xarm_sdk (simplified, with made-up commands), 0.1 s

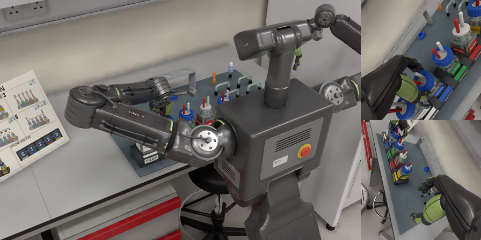R 310 -297 283, 1 0 -100, 70 72 1, 60, tips 14 9 124, 23 84 126, 7 85 125, -10 41 66, -21 39 60. L 400 147 146, -1 0 -100, -92 40 1, 48, tips 15 -15 125, 24 -78 125, 6 -77 125, -10 -41 58, -22 -41 52. Base. Camera -669 663 1038, 70 -38 -60, -49 -87 -2
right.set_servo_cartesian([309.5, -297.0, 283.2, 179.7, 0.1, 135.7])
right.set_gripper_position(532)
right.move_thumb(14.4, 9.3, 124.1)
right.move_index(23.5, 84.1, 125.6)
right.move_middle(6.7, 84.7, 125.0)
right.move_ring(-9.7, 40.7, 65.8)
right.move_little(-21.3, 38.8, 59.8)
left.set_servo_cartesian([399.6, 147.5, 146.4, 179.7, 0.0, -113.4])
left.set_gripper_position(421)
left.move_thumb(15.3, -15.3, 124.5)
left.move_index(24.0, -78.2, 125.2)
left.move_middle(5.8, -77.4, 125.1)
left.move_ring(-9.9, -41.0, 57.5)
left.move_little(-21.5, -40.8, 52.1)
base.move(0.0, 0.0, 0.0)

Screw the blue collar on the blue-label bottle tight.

right.set_servo_cartesian([309.8, -297.7, 283.3, 179.7, 0.1, 135.7])
right.set_gripper_position(531)
right.move_thumb(14.5, 9.3, 124.1)
right.move_index(23.4, 83.9, 125.6)
right.move_ring(-9.7, 40.8, 65.1)
right.move_little(-20.6, 38.9, 59.1)
left.set_servo_cartesian([399.9, 145.7, 145.5, 179.7, -0.3, -130.7])
left.set_gripper_position(288)
left.move_thumb(16.0, -29.9, 122.5)
left.move_index(22.5, -69.7, 124.5)
left.move_middle(5.9, -71.1, 124.1)
left.move_ring(-10.0, -41.2, 57.4)
left.move_little(-21.1, -40.8, 51.9)
